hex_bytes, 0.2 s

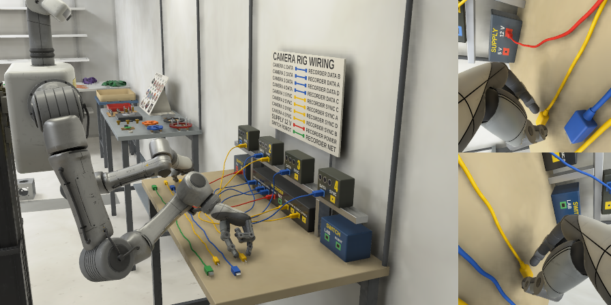R 34 630 1221, 21 77 -61, 94 0 34, 10, tips 16 32 134, 17 69 136, 7 47 80, -11 44 71. L -202 631 1872, -22 76 61, -94 0 -34, 10, tips 16 -32 134, 17 -69 135, 7 -47 80, -11 -44 71. Base. Camera 652, 0 27 96, 100 0 0

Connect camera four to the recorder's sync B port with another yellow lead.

82B80382E800800800E8280080080080080080080080080080080080081E7FF82F800800800E7C800800800800800800800800800800800800800800800
